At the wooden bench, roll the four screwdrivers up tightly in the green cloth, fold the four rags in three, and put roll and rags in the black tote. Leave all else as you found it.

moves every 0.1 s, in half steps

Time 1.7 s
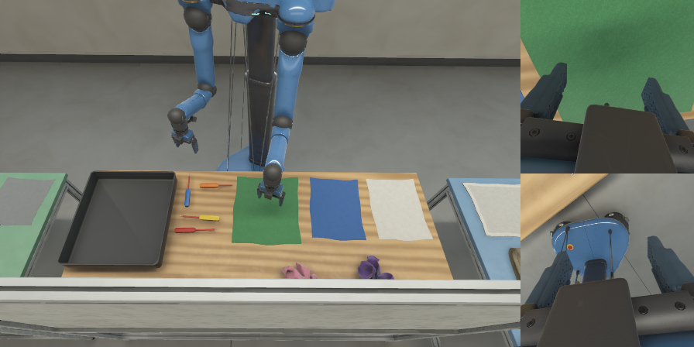C558 R411793472500600500407500537094e433758545 L517798402500600500407500537094e530752480

hold
B502501504
B508505516
B515511531
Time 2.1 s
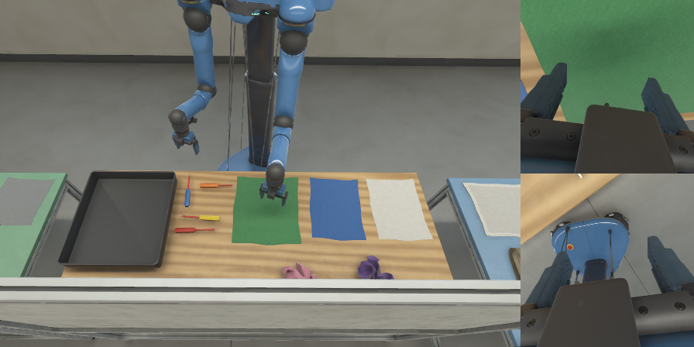C558 R413793468500600499406500534094e433758542 L522798402500600500406501534094e532752479

B522517544
B526521554
B529523561
B530524564
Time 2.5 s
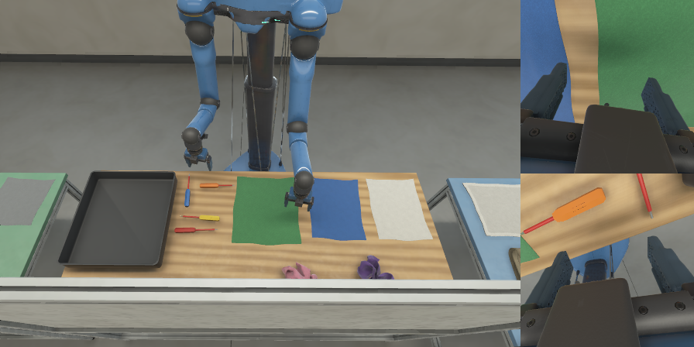C558 R434793440500600500402500518094e440758520 L552799393500600500402500518094e547752473

B529523562
B526520556
B522517547
B516512535
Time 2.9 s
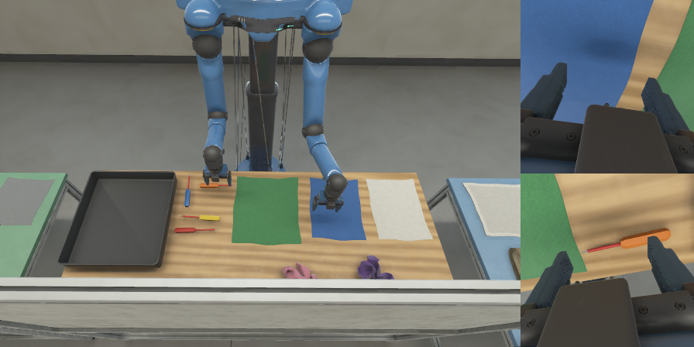C558 R458793419500600500400500502094e451758497 L582799391500600500400500502094e565752469

B509507521
hold
hold
hold
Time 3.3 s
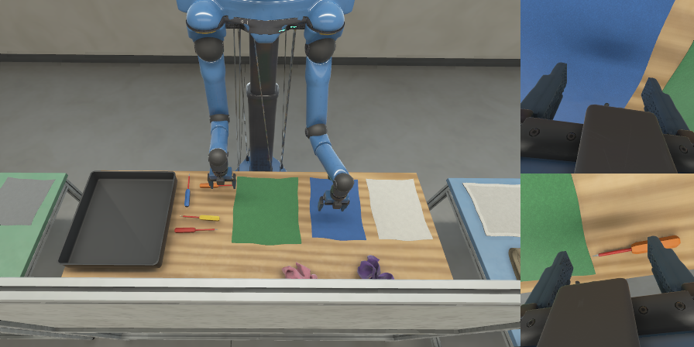C558 R461793417500600500400500499094e454758493 L586798392500600500400500499094e568752469

hold
hold
hold
hold
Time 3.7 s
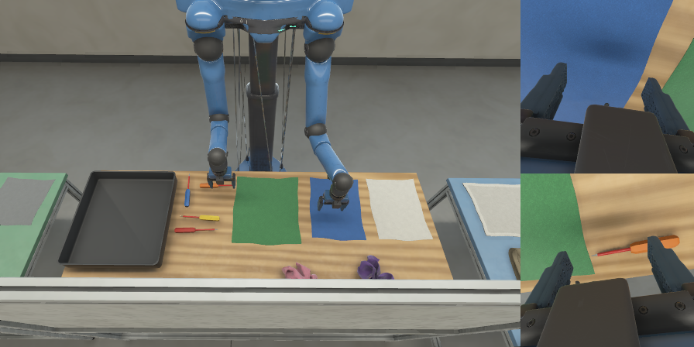C558 R461793417500600500400500499094e454758493 L586799392500600500400500499094e568752469

hold
hold
hold
E488498
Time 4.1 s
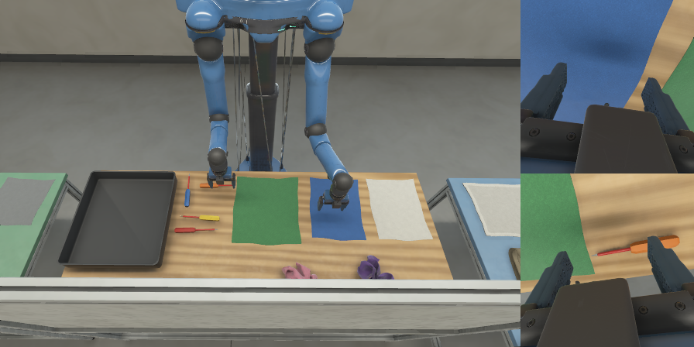C558 R461793417500600500400500499094e454758493 L585798392500600500400500499094e568752469

E467495
E451493
E452493
hold
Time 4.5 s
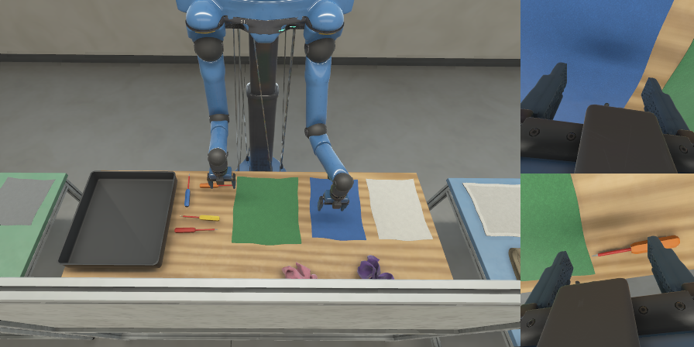C558 R461793417500600500400500499094e454758493 L586798392500600500400500499094e568752469

hold
hold
hold
hold
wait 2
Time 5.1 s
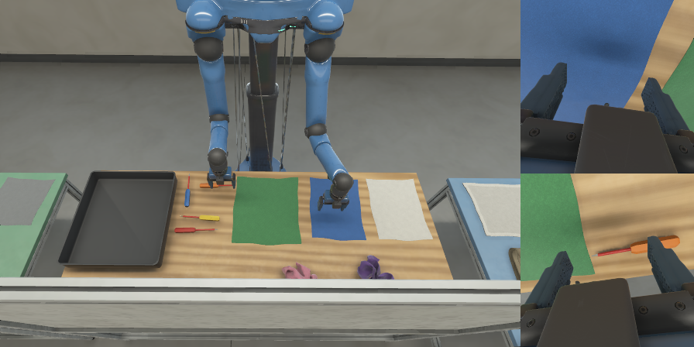C558 R461793417500600500400500499094e454758493 L586798392500600500400500499094e568752469

R500504500 L500504500
R500516500e500516500 L500516500e500516500
R500532500e500534500 L500530500e500534500
R500540500e500542500 L500540500e500544500
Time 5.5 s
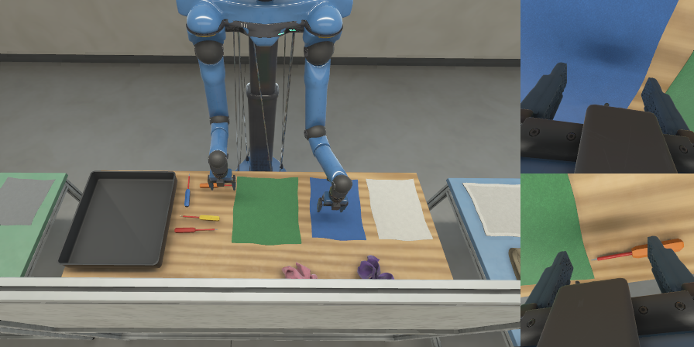C558 R461798417500600500400500499094e454762493 L585803392500600500400500499094e568756469

R500540500e500542500 L500542500e500542500
R500534500e500538500 L500536500e500538500
R500520500e500524500 L500520502e500524500
hold
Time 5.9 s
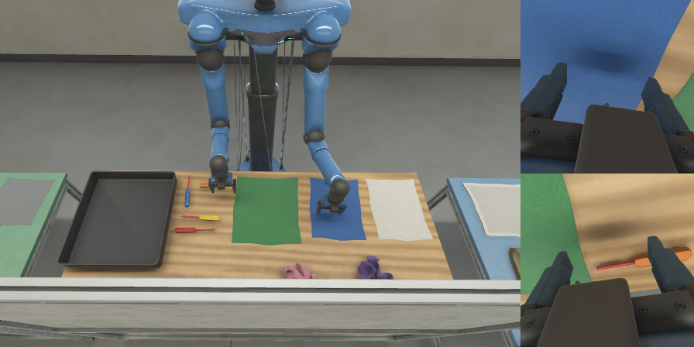C558 R461804417500600500400500499094e454770493 L586810392500600500400500499094e568763469

hold
R500500502 L500500500
hold
hold
R498500498500498500500
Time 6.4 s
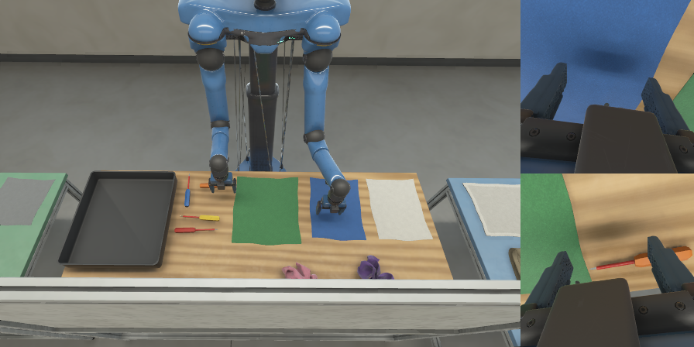C558 R461804417500600500400500499094e454770493 L586810392500600500400500499094e568763469

R496500494500492500495
R494500486500484500500
R490498480500474500491
R488498474500468500500
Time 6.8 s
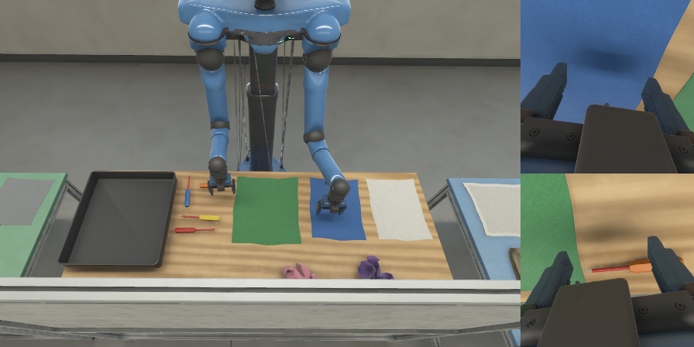C558 R459804414500600500401500487094e454769490 L586810392500600500400500499094e568763469

R488500474500466500486
R488500474500466500500
R488500476500466500482
R490500476498468500500
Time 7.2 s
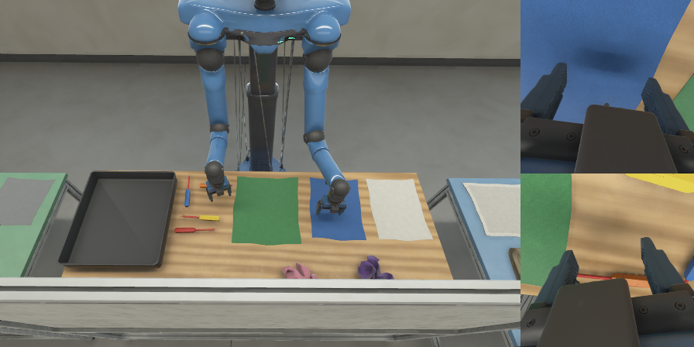C558 R457804408500600501408500462076e454768485 L586810392500600500400500499094e568763469

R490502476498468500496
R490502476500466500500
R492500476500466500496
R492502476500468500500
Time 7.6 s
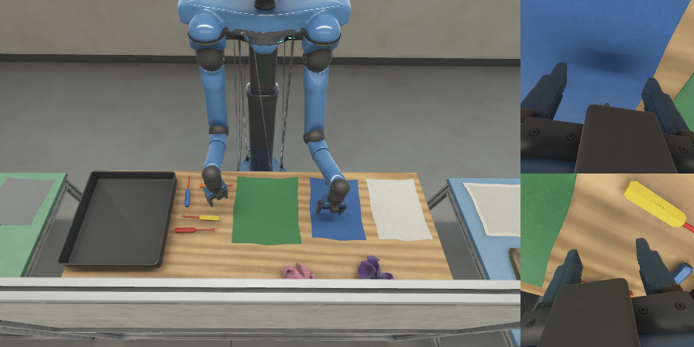C558 R455805403500600500420500440068e453767480 L586810392500600500400500499094e568763469

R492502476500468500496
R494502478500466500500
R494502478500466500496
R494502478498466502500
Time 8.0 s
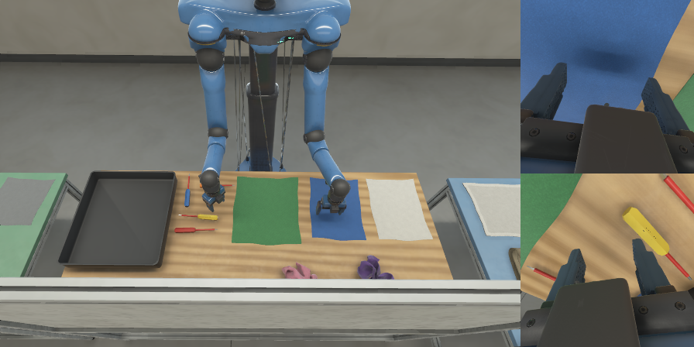C558 R453805398500600501438501421060e453766475 L586810392500600500400500499094e568763469

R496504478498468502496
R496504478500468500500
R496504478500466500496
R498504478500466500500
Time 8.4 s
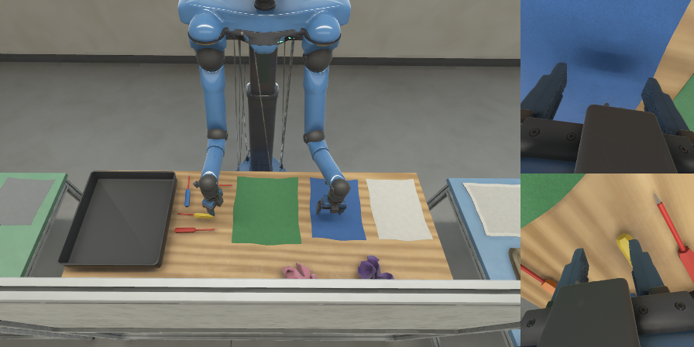C558 R452806393500600500460500408052e453764471 L586810392500600500400500499094e568763469

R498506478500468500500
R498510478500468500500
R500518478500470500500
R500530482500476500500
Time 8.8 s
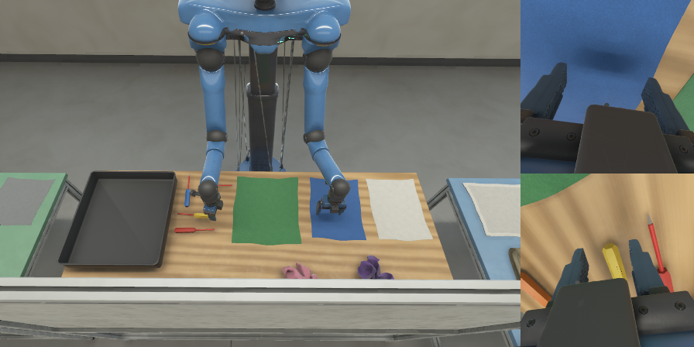C558 R452809388500600501484501401052e453763467 L586810392500600500400500499094e568763469

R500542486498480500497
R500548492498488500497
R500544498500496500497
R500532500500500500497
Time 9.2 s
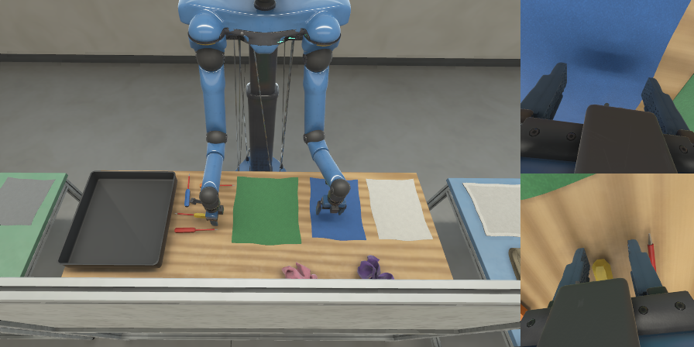C558 R452819386500600500494500400049e453762466 L586810392500600500400500499094e568763469

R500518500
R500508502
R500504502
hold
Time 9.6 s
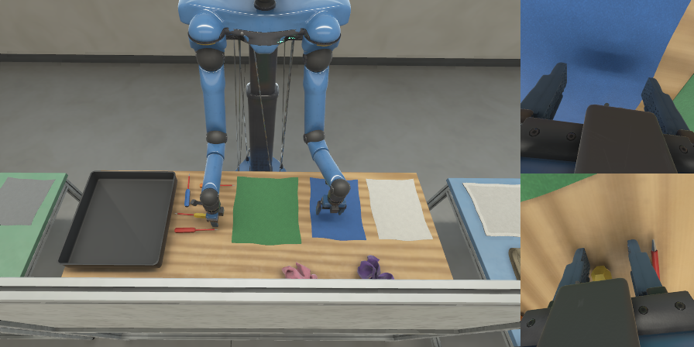C558 R452821386500600500493500400049e453762466 L586810392500600500400500499094e568763469

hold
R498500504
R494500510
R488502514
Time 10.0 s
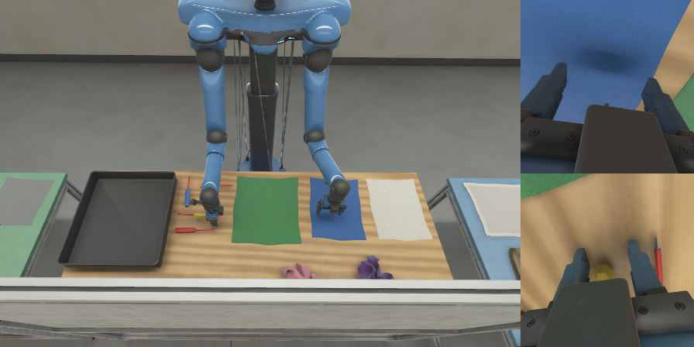C558 R451821387500600500493500400049e452763467 L586810392500600500400500499094e568763469

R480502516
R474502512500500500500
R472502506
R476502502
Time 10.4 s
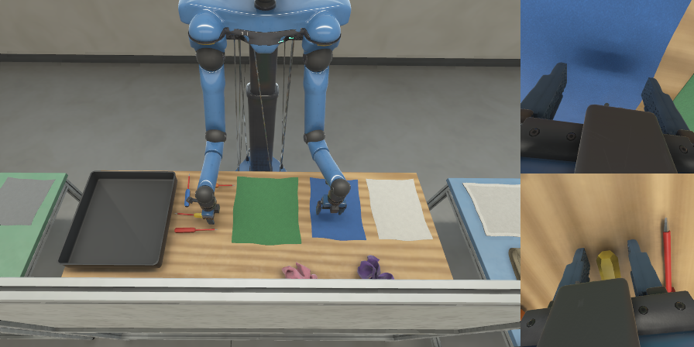C558 R447821389500600500493500400049e451764469 L586810392500600500400500499094e568763469

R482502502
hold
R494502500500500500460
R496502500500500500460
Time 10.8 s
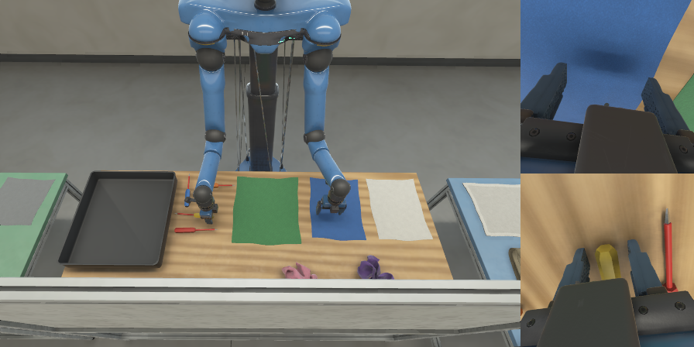C558 R445821389501600500493500400049e450764469 L586810392500600500400500499094e568763469

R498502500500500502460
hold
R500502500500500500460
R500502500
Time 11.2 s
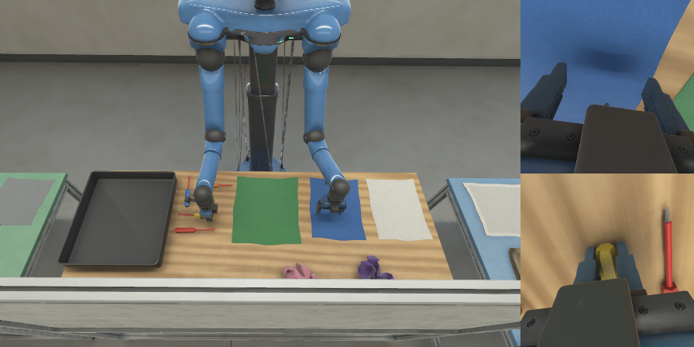C558 R445821389500600500493500400024e450764469 L585810392500600500400500499094e568763469

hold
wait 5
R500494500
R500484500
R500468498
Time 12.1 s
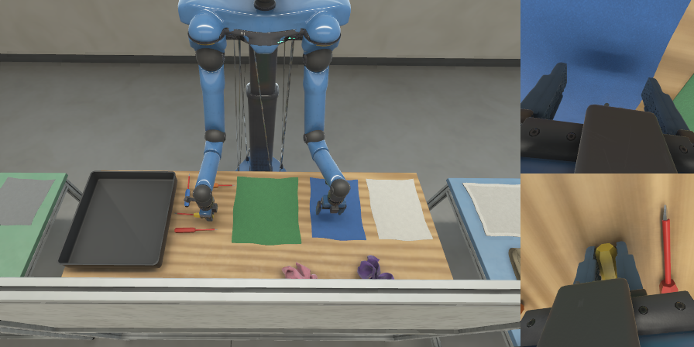C558 R445819389500600500493500400024e450764469 L585810392500600500400500499094e568763469

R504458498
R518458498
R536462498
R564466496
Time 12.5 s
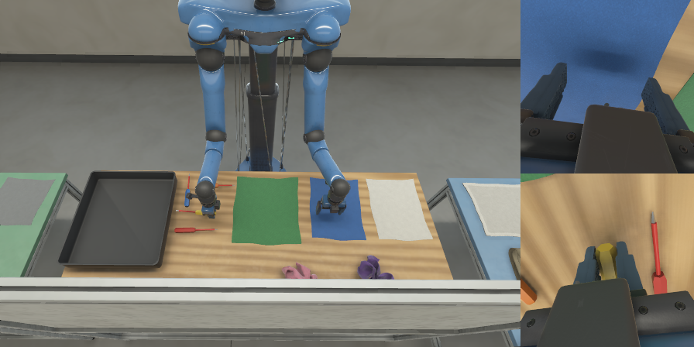C558 R450810389500600500493500400024e452763468 L585810392500600500400500499094e568763469

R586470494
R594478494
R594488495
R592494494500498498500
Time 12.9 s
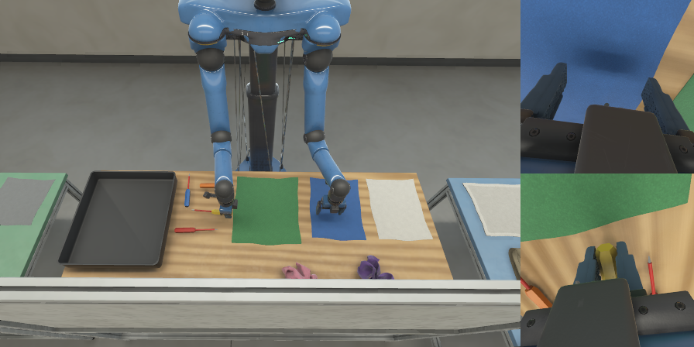C558 R471807387500600500493500400024e458762465 L586810392500600500400500499094e568763469

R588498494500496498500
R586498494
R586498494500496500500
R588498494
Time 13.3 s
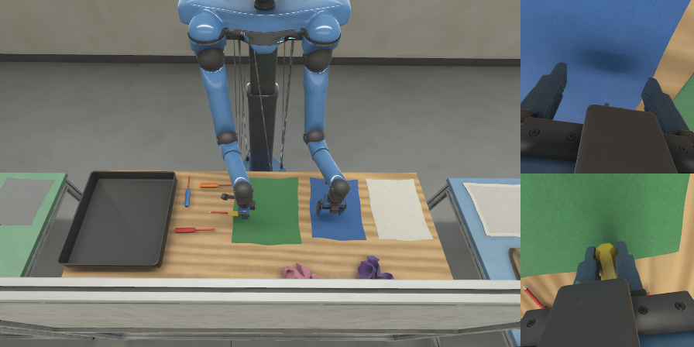C558 R490806386500600500496500400024e465760462 L585810392500600500400500499094e568763469

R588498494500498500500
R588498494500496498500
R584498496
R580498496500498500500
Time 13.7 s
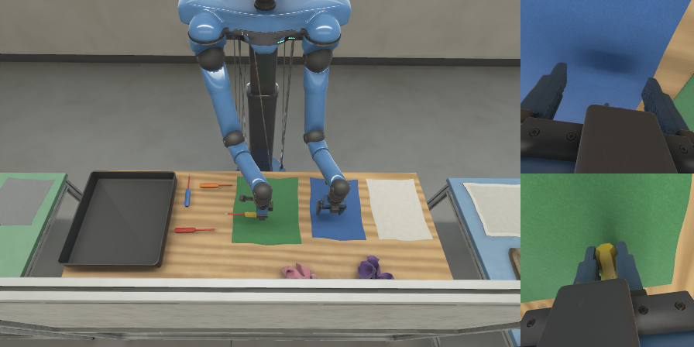C558 R509806385500600500498500400024e474755457 L586810392500600500400500499094e568763469

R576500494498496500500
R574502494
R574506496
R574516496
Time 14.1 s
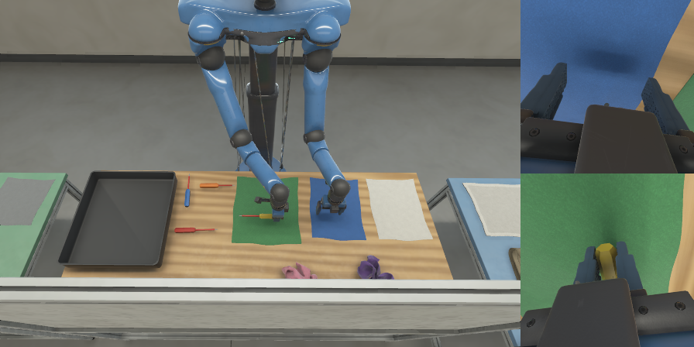C558 R526808384500600500500500400024e483749453 L586810392500600500400500499094e568763469

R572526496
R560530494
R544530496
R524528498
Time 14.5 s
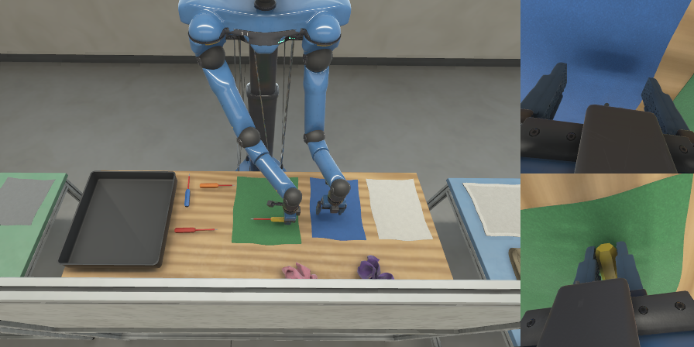C558 R538815383500600500500500400024e492740447 L586810392500600500400500499094e568763469

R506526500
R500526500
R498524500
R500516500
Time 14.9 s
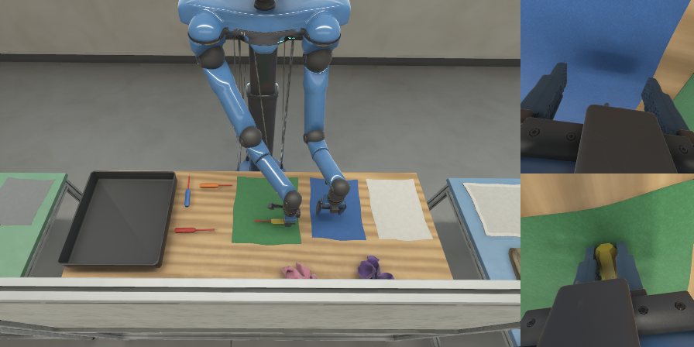C558 R538820383500600500500500400024e493737445 L585810392500600500400500499094e568763469

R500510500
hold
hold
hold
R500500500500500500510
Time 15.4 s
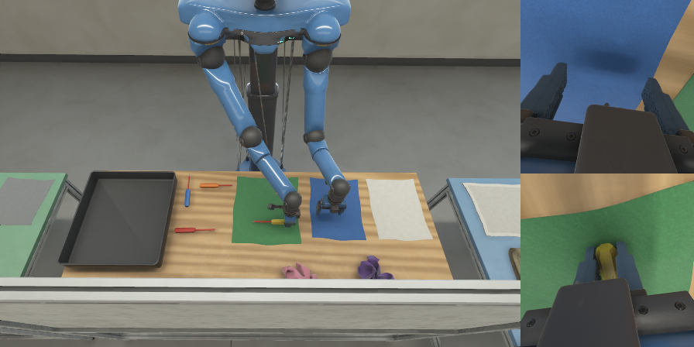C558 R538821383500600500500500400024e494737445 L586810392500600500400500499094e568763469

hold
hold
hold
hold
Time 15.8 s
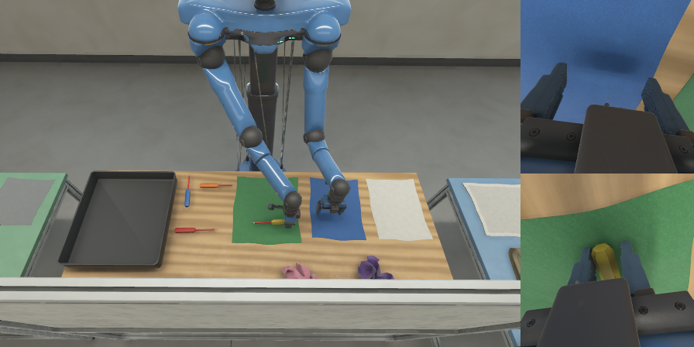C558 R538821383500600500500500400033e494736445 L586810392500600500400500499094e568763469

hold
hold
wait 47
R498492502
R498484502
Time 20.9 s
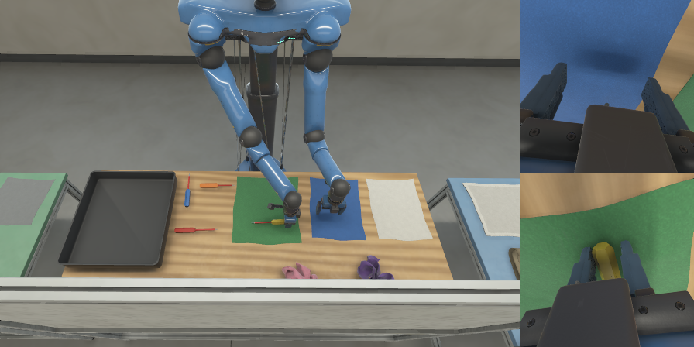C558 R538820383500600500500500400034e494737445 L586810392500600500400500499094e568763469

R500470500
R498458500500500500503
R482458508
R462462518502500500506
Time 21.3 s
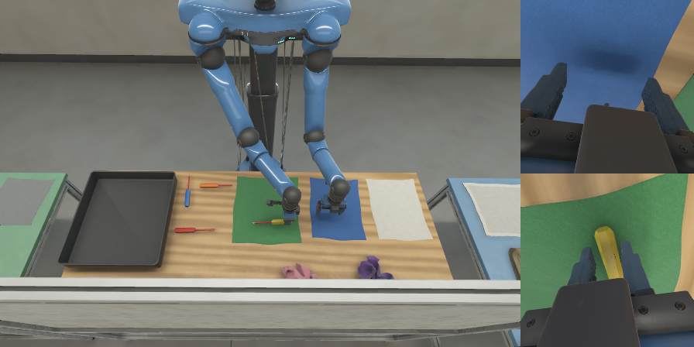C558 R535812384500600500500500400039e491742449 L586810392500600500400500499094e568763469

R436468530
R416474538500498500500
R410486542
R414496542500500500503
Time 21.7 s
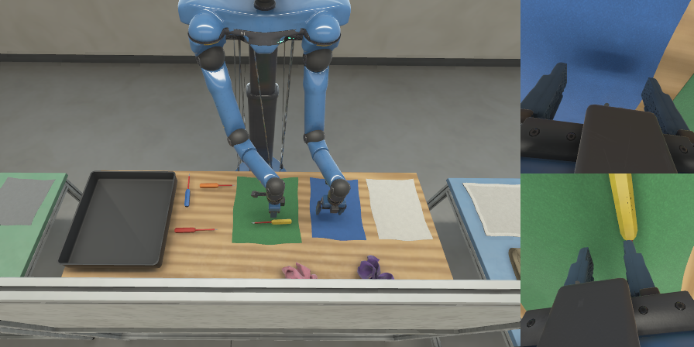C558 R518807392501600500501500400043e479755459 L585810392500600500400500499094e568763469

R414500540
R412500540
R410500540502498502500
R406502542
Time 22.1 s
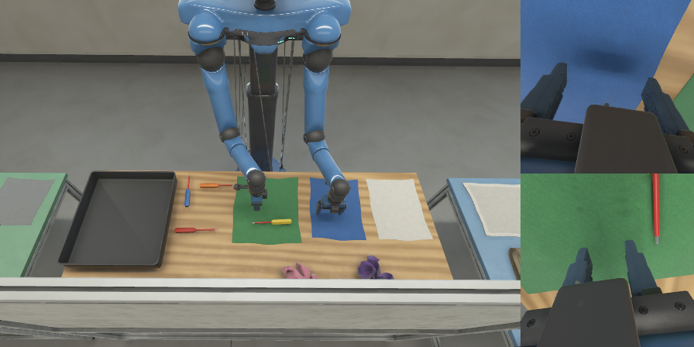C558 R498807401501600500501500400043e467763471 L586810392500600500400500499094e568763469

R406502543
R406500543500500500503
R404500543
R404500543500498502504
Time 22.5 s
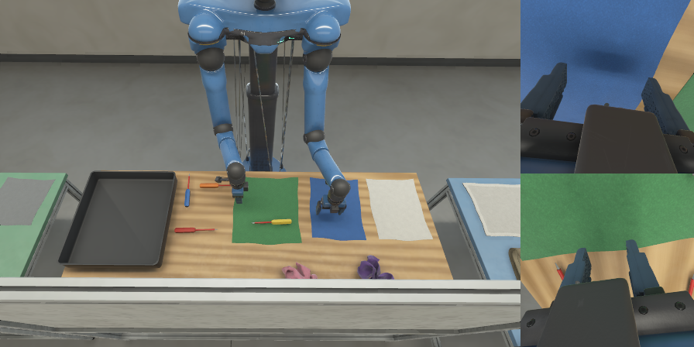C558 R477807410501600500501500400047e458768484 L585810392500600500400500499094e568763469

R408500544
R410502542
R412502540
R414500538500500502503
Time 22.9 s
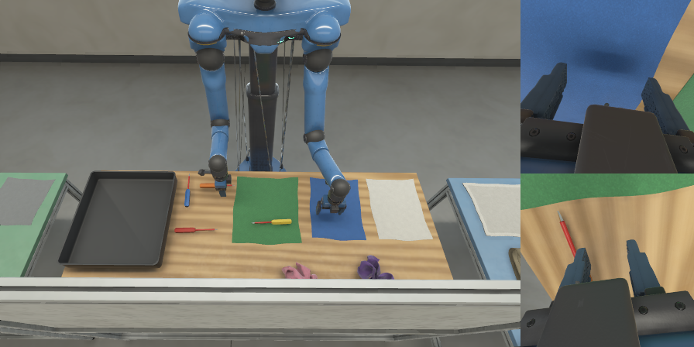C558 R458807420501600500502500400050e453770495 L586810392500600500400500499094e568763469

R418500536
R424500534
R428502532
R434504530
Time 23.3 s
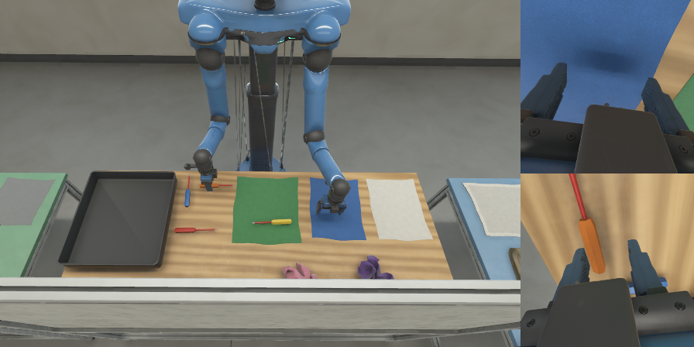C558 R441807427501600500502500400050e453770503 L586810392500600500400500499094e568763469

R440514526
R448520522
R462518518
R478512510
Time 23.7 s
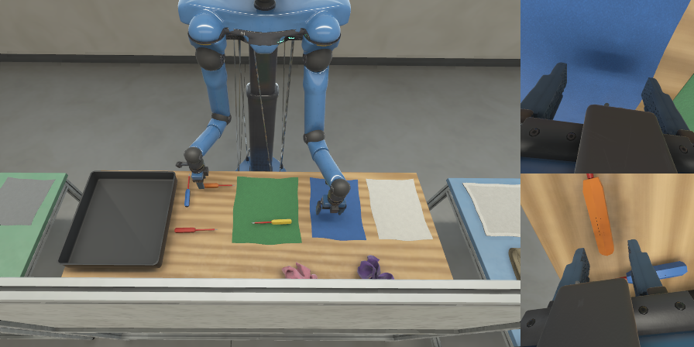C558 R431811432500600500502500400050e454770506 L585810392500600500400500499094e568763469

R490506504
hold
hold
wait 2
R502504500
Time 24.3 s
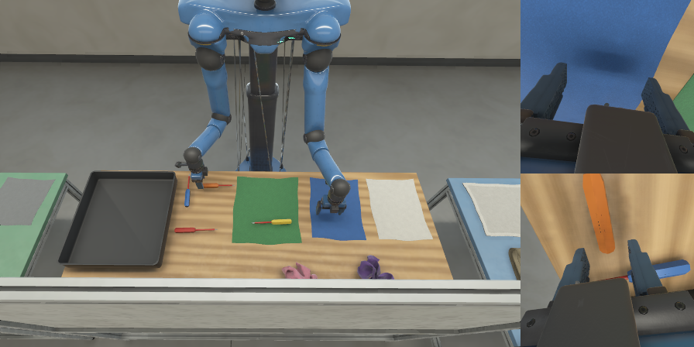C558 R430811432500600500502500400050e454770506 L586810392500600500400500499094e568763469

R502512500
R504522502502498500500
R506530502
R504534500500500500500
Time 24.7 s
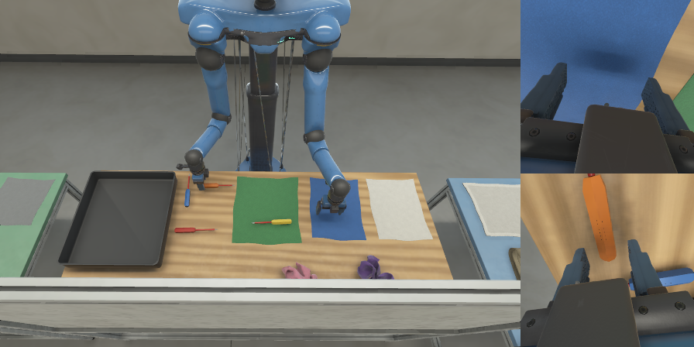C558 R431816432500600501503501400050e454770507 L586810392500600500400500499094e568763469

R500532500
R500522500
R500512502
R500504500
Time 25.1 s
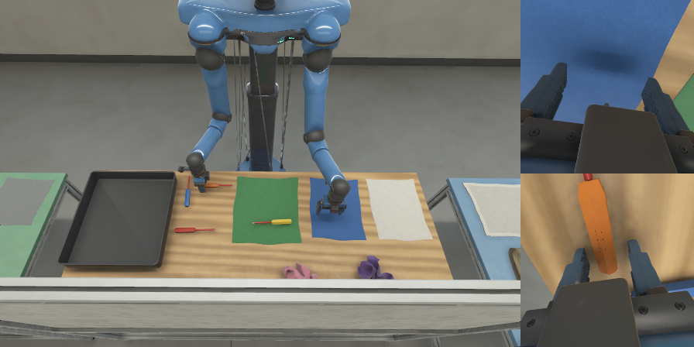C558 R431821432500600501503501400050e455770508 L586810392500600500400500499094e568763469

hold
R500500500500500500460
R500500500500500500460
R500500500500500500460
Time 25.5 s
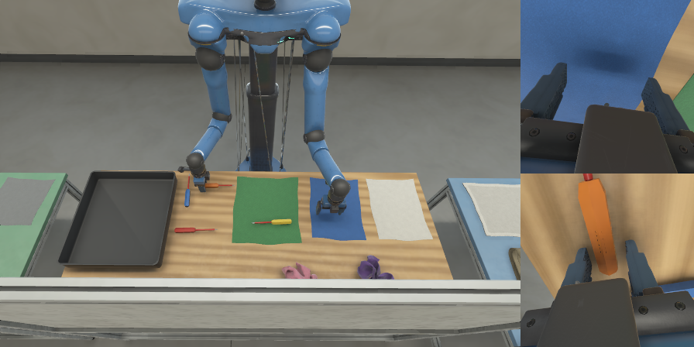C558 R431821432500600500503500400037e455770508 L586810392500600500400500499094e568763469

R500500500500500500460
R500500502500500500470
hold
hold
hold
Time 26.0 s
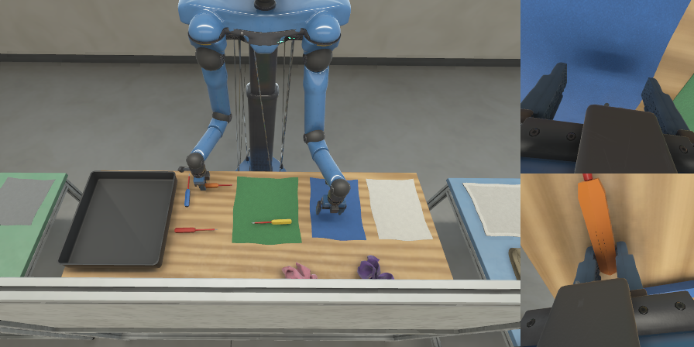C558 R431821432500600500503500400024e455770508 L586810392500600500400500499094e568763469

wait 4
R500492500
R500480500
R500464498
R504454496
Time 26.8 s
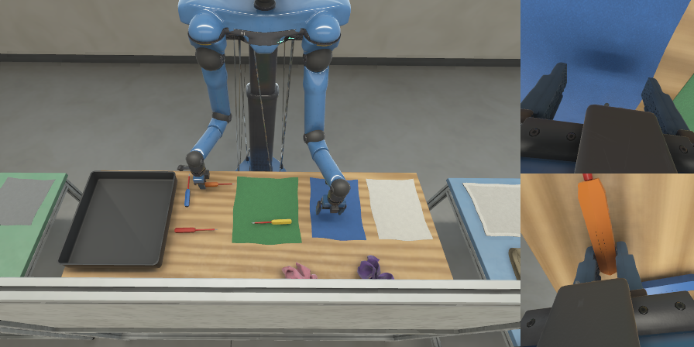C558 R431817432500600500503500400024e454770507 L585810392500600500400500499094e568763469

R526450480
R552452460
R572464444
R584478438 L500500500
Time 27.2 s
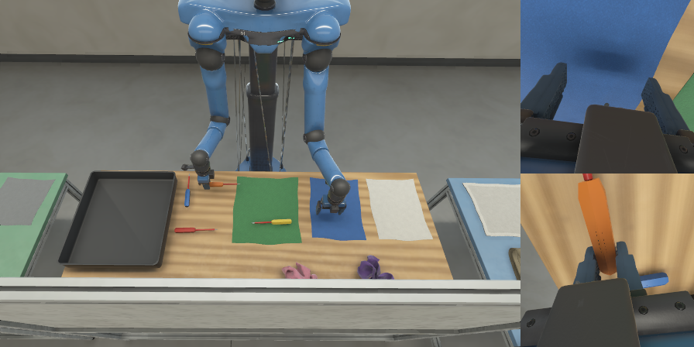C558 R441807424499600500503500400024e453770500 L585810392500600500400500499094e568763469

R586488436500502498500
R584496438
R582498438500502498500
R582498438
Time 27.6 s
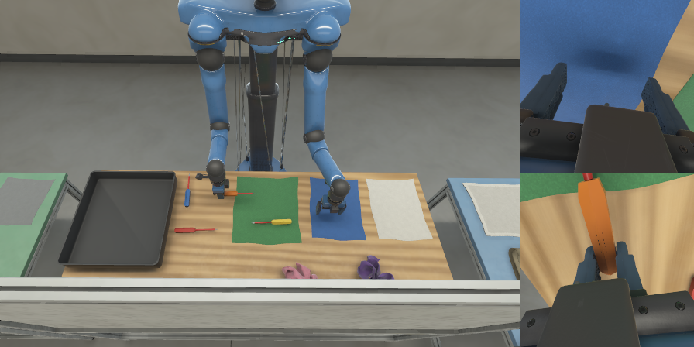C558 R460806411500600501501501400024e454769487 L585810392500600500400500499094e568763469

R580500440498502498500
R576502442
R572504446
R568510450500502500500
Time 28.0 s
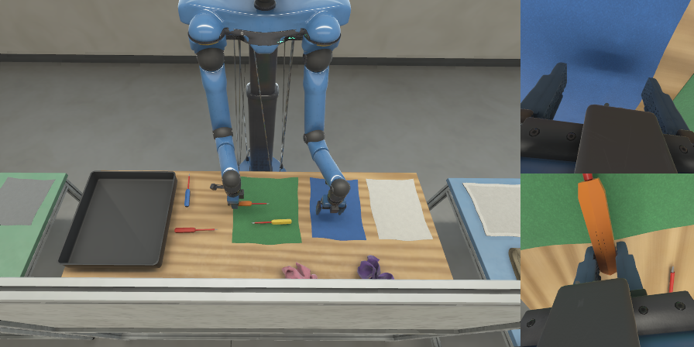C558 R477806398500600500501500400024e459765474 L585810392500600500400500499094e568763469

R562526452
R556538458
R536542472
R516538486
